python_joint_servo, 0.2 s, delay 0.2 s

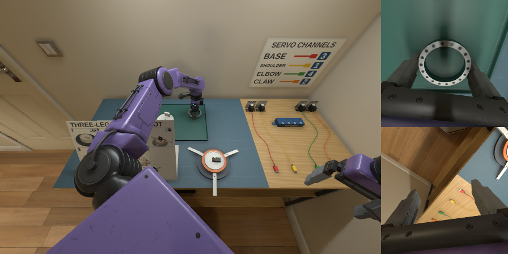R joints 148 42 53 119 100 94 -149, 399 -147 1116, 0 0 -100, 0 100 0, 94. L joints 101 33 18 51 -13 -63 -49, 594 463 821, -1 0 -100, 83 56 -1, 87. Torso joints 771. Base. Head 43 52. Camera 106 52 1480, 45 42 -79, 68 -73 0
right.servo_j([2.578, 0.728, 0.922, 2.080, 1.752, 1.639, -2.594])
right.gripper.move(0.094)
left.servo_j([1.770, 0.584, 0.319, 0.890, -0.234, -1.104, -0.856])
left.gripper.move(0.087)
torso.move(0.771)
base.move(0.000, 0.000, 0.000)
head.move(0.749, 0.906)

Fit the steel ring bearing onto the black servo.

right.servo_j([2.576, 0.725, 0.923, 2.077, 1.753, 1.639, -2.595])
left.servo_j([1.756, 0.582, 0.324, 0.877, -0.230, -1.105, -0.860])
left.gripper.move(0.077)
head.move(0.748, 0.907)
